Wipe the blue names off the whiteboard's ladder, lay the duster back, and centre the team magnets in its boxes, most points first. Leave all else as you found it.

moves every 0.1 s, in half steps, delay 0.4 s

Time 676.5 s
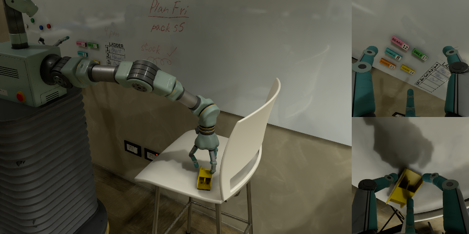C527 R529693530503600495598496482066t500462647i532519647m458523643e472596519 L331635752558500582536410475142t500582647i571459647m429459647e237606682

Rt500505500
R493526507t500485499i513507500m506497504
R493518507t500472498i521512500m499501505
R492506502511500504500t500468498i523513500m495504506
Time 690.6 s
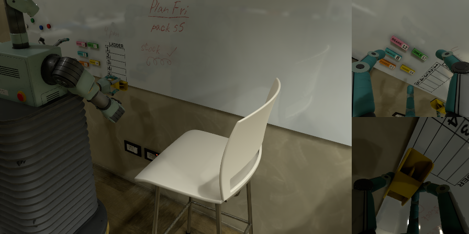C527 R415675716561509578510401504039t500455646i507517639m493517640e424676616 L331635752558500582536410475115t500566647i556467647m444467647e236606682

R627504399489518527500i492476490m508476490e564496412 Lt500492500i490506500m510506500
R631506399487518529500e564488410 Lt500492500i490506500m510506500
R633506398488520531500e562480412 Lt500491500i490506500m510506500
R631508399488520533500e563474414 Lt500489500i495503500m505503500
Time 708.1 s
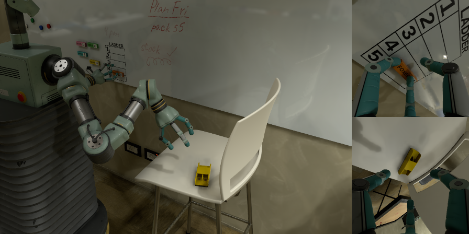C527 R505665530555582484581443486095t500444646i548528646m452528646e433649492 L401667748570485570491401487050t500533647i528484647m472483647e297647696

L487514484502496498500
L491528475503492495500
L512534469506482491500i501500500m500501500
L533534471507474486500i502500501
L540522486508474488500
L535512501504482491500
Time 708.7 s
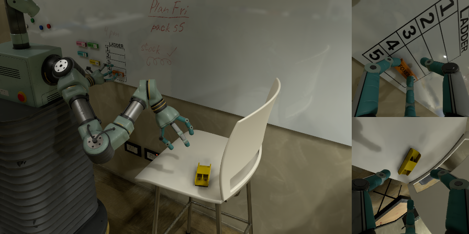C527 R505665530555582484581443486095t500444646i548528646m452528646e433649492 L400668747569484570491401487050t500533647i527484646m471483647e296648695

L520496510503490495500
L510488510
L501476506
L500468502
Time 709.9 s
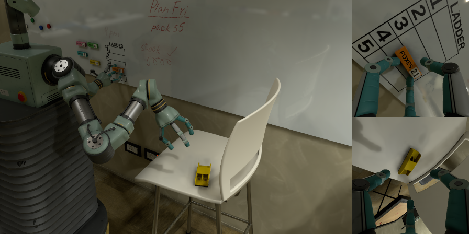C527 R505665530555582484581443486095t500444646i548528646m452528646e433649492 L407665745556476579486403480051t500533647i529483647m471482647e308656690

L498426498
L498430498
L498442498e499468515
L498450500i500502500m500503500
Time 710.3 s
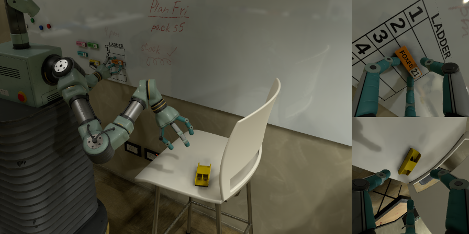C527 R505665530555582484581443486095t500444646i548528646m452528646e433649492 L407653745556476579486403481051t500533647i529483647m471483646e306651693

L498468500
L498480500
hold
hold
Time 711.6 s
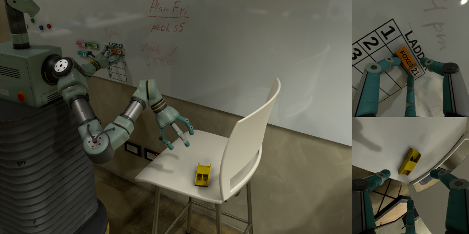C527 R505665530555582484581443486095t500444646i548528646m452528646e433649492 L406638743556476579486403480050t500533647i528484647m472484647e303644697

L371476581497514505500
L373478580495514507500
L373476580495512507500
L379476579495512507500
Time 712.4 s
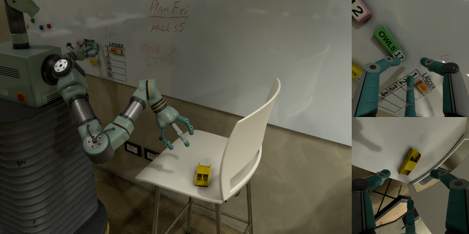C527 R505665530555582484581443486095t500444646i548528646m452528646e433650492 L370633763566482573489402485050t500533647i529484646m472483647e266628697

hold
L500498502
hold
hold
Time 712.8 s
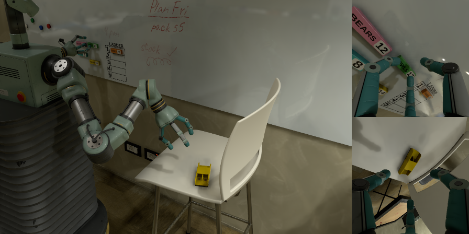C527 R505665530555582484581443486095t500444646i548528646m452528646e433649492 L357631773570484570491401487050t500533647i529484646m472483647e259625695

hold
L500498500
L505498505
L510500510500500502500
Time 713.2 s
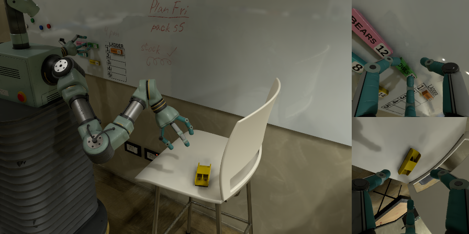C527 R505665530555582484581443486095t500444646i548528646m452528646e433649492 L358631775570484570491401487050t500533647i529484646m472483647e259625695

L513500514
L513498512
hold
L504496501
L504496499
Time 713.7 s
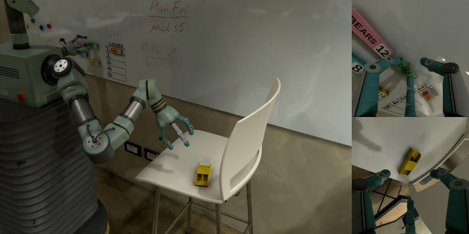C527 R505665530555582484581443486095t500444646i548528646m452528646e433649492 L358631776569484570491401487050t500533647i529484646m472483647e261625695

L507496496
L511496494i499499501m499500501
L518494488
L527494482
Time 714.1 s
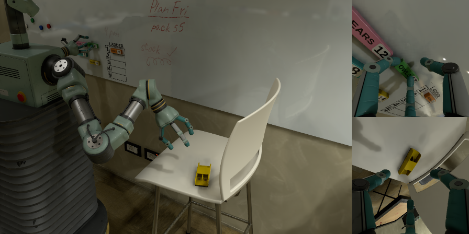C527 R505665530555582484581443486095t500444646i548528646m452528646e433649492 L360631777570485570492401487050t500533647i529484646m472483646e262625696

L536494477i497500500m497499501
L545494471i496500499
L550492466i496500499
L554494463i496500499
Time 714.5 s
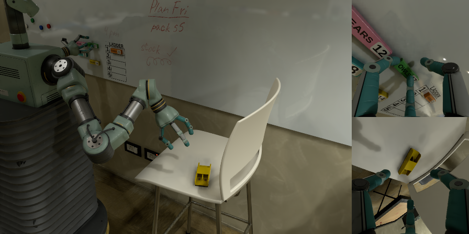C527 R505665531555582484581443486095t500444646i548528646m452528646e433649492 L361631776570485570492401487050t500533647i531483647m473484646e263625696

L554494463m499498501
L554494463i496501499
L548494466
L541494471i496501499m500498501
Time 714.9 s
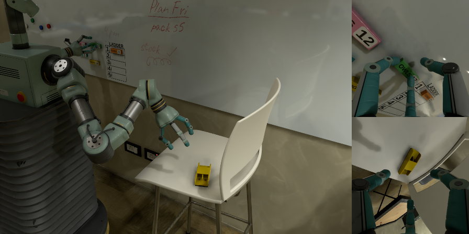C527 R505665530555582484581443486095t500444646i548528646m452528646e433649492 L367631772570485570492401487051t500533647i530483647m471484646e266625698

L533496479i496501499
L524496485
L515496491m500497501
Li499500500m500497501
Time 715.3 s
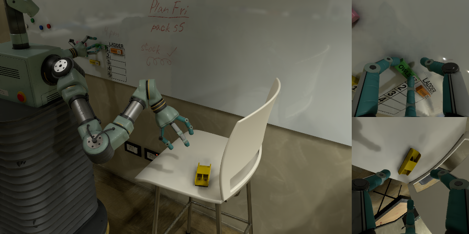C527 R505665530555582484581443486095t500444646i548528646m452528646e433649492 L376630766570485570492401487051t500533647i529483647m470484647e271625699

hold
hold
Li499500500
Lm499497501
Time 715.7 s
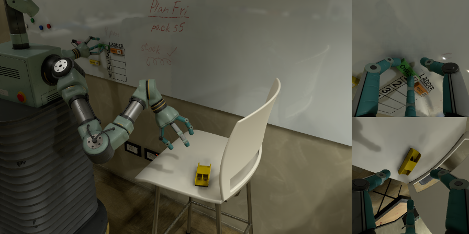C527 R505665530555582484581443486095t500444646i548528646m452528646e433649492 L380630763570485570492401487049t500533647i527484646m471484647e274626700

Li500501500
L498498498
L493498495
L488506490498498500500i499500500m498497501
L484518483496496501500
L492522479493490504500i500499500m500501499
L510520480485480507500m501502499
L526512487482476510500
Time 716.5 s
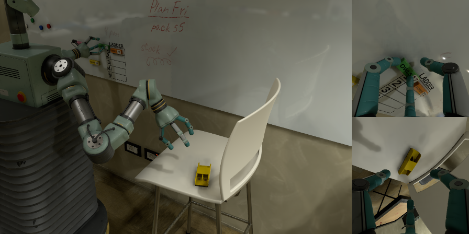C527 R505665530555582484581443486095t500444646i548528646m452528646e433649492 L380630762570485570492401487050t500533647i528484647m472482647e273626700

L534508497482476510500
L530506506485482509500t500498499i497502499m503503499
L521504512t500490497i487508496m513508496
L511508512t500497499i496503499m504503499
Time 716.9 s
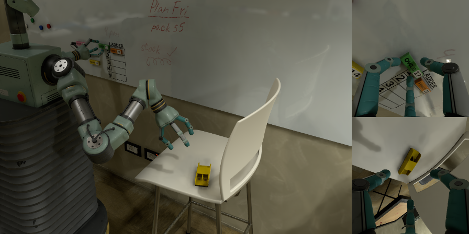C527 R505665530555582484581443486095t500444646i548528646m452528646e433649492 L380634760565491575495400492050t500533647i528483647m471482647e273626700

L502514508t500489497i487508495m513508495
L498524502t500503502i506497502m495497502
L498534502t500504502
L500538502t500506502i509495503m491495503
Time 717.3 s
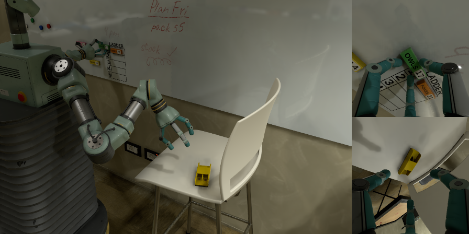C527 R505665530555582484581444486095t500444646i548528646m452528646e433649492 L385636761557500582500400500037t500528645i522487645m478487645e282625702

L498540502t500502501
L498540498
L496540499t500497500
L496538499
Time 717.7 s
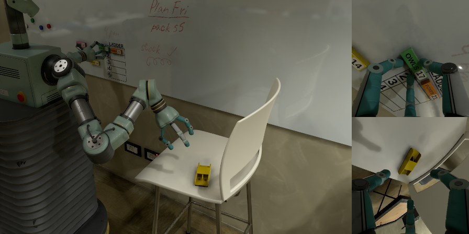C527 R505665530555582484581443486095t500444646i548528646m452528646e433649492 L385640762557500582500400500042t500532647i524486646m476486646e283627701

L498538500t500495499e507516496
L498532500
L498524500t500494498
L498514498t500498498i502499500m498499500
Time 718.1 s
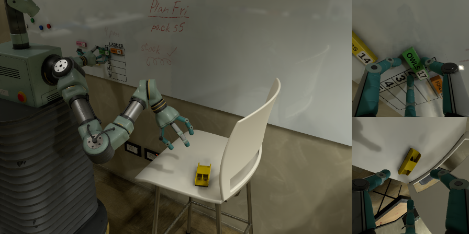C527 R505665530555582484581443486095t500444646i548528646m452528646e433649492 L385647762557500582500400500048t500534648i526484646m473484646e284631701

Lt500500499
hold
hold
hold
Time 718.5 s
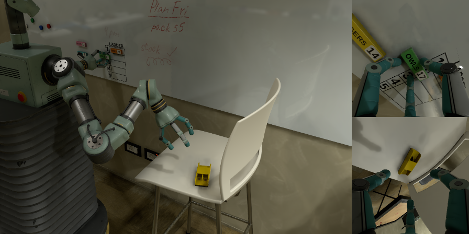C527 R505665530555582484581443486095t500444646i548528646m452528646e433649492 L385652762557500582500400500046t500531647i527484646m473484646e285634700

hold
L492494491
L485490487502502500500
L474482483507508495500
L467472486513516491500
L462464495518522488500t500501500
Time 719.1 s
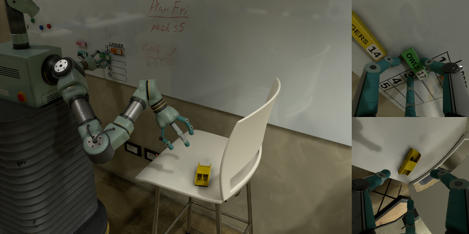C527 R505665530555582484581443486095t500444646i548528646m452528646e433649492 L385653762557500582500400500050t500533647i528483646m472483646e285634700

L464460501522526487500
L474470505516522491500
L487482505
L495492505504506499500
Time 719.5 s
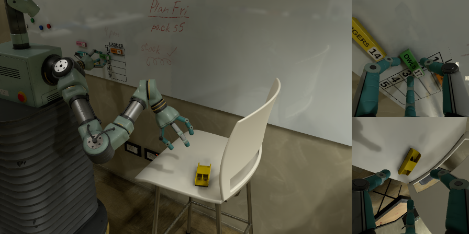C527 R505665530555582484581443486095t500444646i548528646m452528646e433649492 L381650759562495579497400496049t500532646i528483646m472483646e280634699

hold
L498496500502500500500
hold
hold
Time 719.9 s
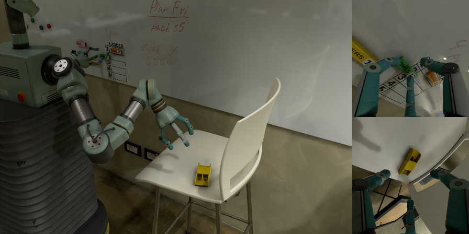C527 R505665530555582484581443486095t500444646i548528646m452528646e433649492 L378646760570485570491401488050t500533646i528483646m472483646e273634697

hold
L502498502
L508498509
L513498514
L513496514
L510496510
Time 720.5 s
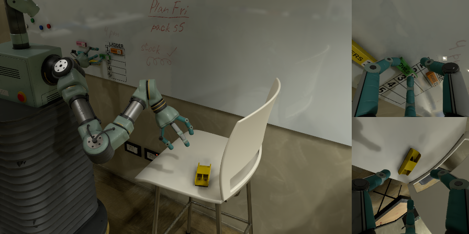C527 R505665530555582484581443486095t500444646i548528646m452528646e433649492 L378645760570485570491401487050t500533646i528483646m472483646e273634697

hold
L504498501
L506496499
L509496494
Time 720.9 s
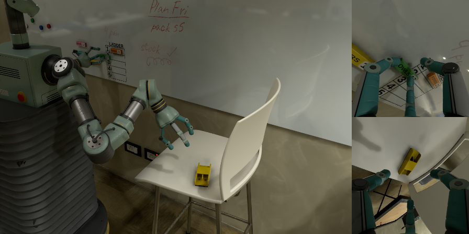C527 R505665530555582484581443486095t500444646i548528646m452528646e433649492 L380645762570485570491401487050t500533646i528483646m472483646e275634698

L513496491m499500501
L522496486500500498500
L529494480i498500500
L538494474i497500500
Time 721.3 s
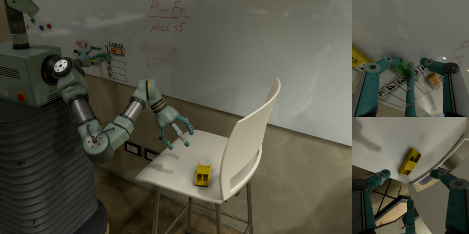C527 R505665530555582484581443486095t500444646i548528646m452528646e433649492 L381645763570485570491401487050t500533646i529484646m472484646e276634698

L545492469m498499501
L550492466m498498501
L554492463
L554492463i496500500m499498502
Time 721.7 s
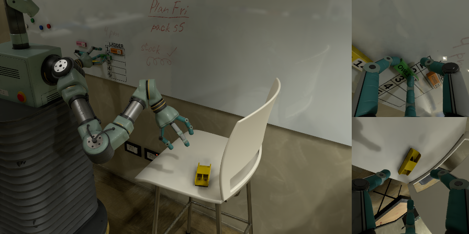C527 R505665530555582484581443486095t500444646i548528646m452528646e433649492 L383645761570485570491401487050t500533646i530483647m472484646e278635698

L550494466
L545494469i495501499m500498501
L538494476
L527494482m500497501
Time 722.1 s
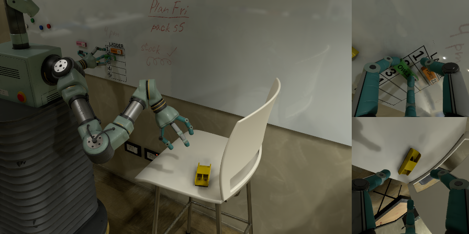C527 R505665530555582484581443486095t500444646i548528646m452528646e433649492 L391645755570485570491401488051t500533646i530483647m471485646e283636699

L518494488i496501499m500497501
hold
hold
hold
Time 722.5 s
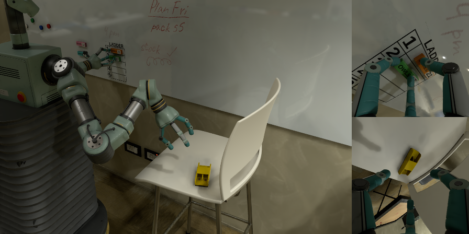C527 R505665530555582484581443486095t500444646i548528646m452528646e433649492 L399644750570485570491401488051t500533646i529483647m471484647e290638699

hold
L495498497m499498500
L484498493i498501499
L465502487
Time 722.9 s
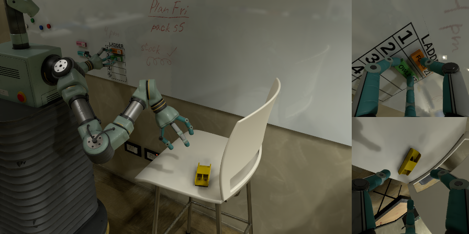C527 R505665530555582484581443486095t500444646i548528646m452528646e433649492 L401644748570485570491401488050t500533646i528483647m472483647e291638699

L442508487m500501500
L413520515i501500500
L390532550e418498486
L375542578i502499501e415494482
L368548587e421494481
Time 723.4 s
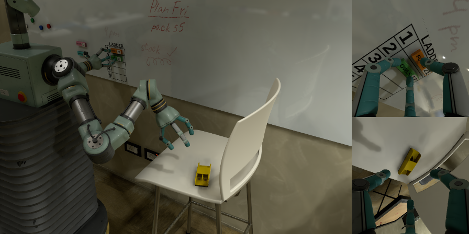C527 R505665530554582484581444486095t500444646i548528646m452528646e433649492 L398644747570485570491401488050t500533646i527484646m471482647e289639699

L368548587e431498479
L372546584e443502481
L397538576e467504486
L427528563e489504494
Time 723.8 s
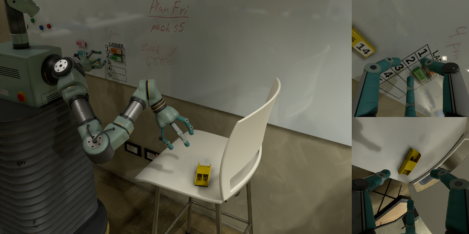C527 R505665530555582484581443486095t500444646i548528646m452528646e433649492 L380650755569484570491401487050t500533646i528484646m471483647e276639697

L464514544e507502503
L489504527
hold
hold
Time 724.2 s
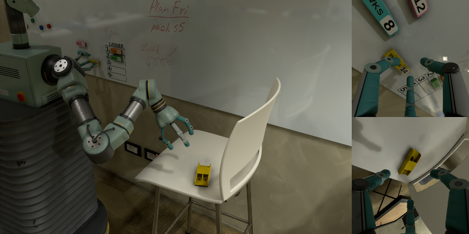C527 R505665530555582484581443486095t500444646i548528646m452528646e433650492 L361658770570484570491401487051t500533646i528483647m471483647e266639693

hold
hold
hold
hold
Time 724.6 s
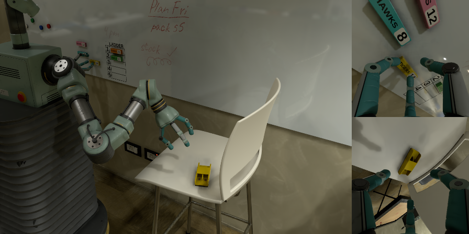C527 R505665530555582484581443486095t500444646i548528646m452528646e433650492 L358659774570484570491401487051t500533646i528483647m471483647e266639694

L500496498
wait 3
L500498500
L504498507
L507498513502500502500
L507496515
L506496511
L505496507
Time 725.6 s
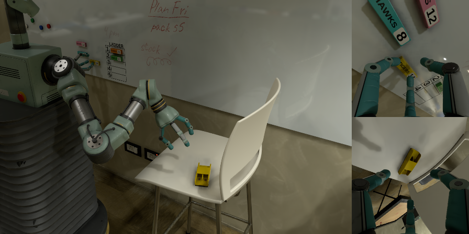C527 R505665530555582484581443486095t500444646i548528646m452528646e433649492 L358659774570485570491401487051t500533646i528483647m471483647e267639694

L505496503
L506496501
L508496498
L511496494
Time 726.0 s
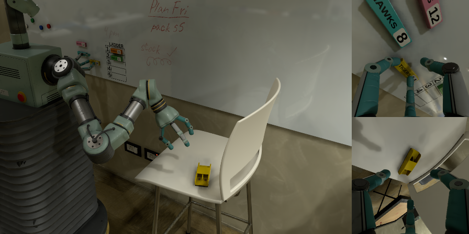C527 R505665530555582484581443486095t500444646i548528646m452528646e433649492 L360659777570484570491401486051t500533646i529483647m471483647e269639695

L516494491
L526494485m499500500
L533494479
L541494471i498500499
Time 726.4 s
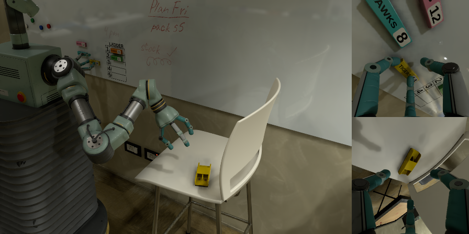C527 R505665530555582484581443486095t500444646i548528646m452528646e433649492 L360659777570485570492401487050t500533646i529483647m472484646e270639695

L549494468m498499501
L552492465i497501499
L554492463i496501499m498498501
L554492463
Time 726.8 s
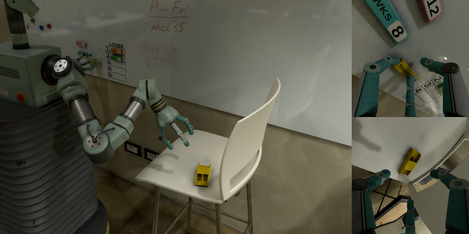C527 R505665530555582484581443486095t500444646i548528646m452528646e433649492 L363659775570485570492401487050t500533646i530483647m473484646e271640695

L554494465i495501499m499497501
L554494465
L554492465
L552492465
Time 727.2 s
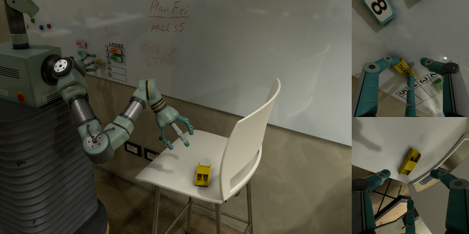C527 R505665530555582484581443486095t500444646i548528646m452528646e433649492 L371659769570485570492401487051t500533646i531483647m471485646e274642695

L552492465i496501500m500498502
L552494465m500498502
L554492465
L554494465m501497501
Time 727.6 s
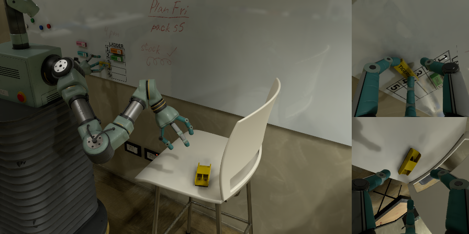C527 R505665530555582484581443486095t500444646i548528646m452528646e433649492 L380658763570485570492401487051t500533646i529483646m470484646e278644695

L553494467i498501499
L549494468
L545494471
L538494476
